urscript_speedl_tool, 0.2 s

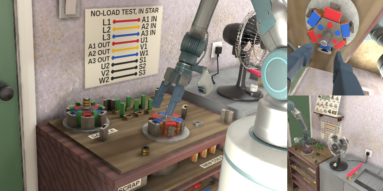R 118 491 1220, -28 92 -26, 69 1 -72, 55. Camera 604, 2 34 94, 100 -6 0

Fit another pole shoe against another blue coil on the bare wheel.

speedl(in_tool([0.186, 0.053, -0.123, -0.06, 0.29, -0.13]), a=5)
rq_move(84)
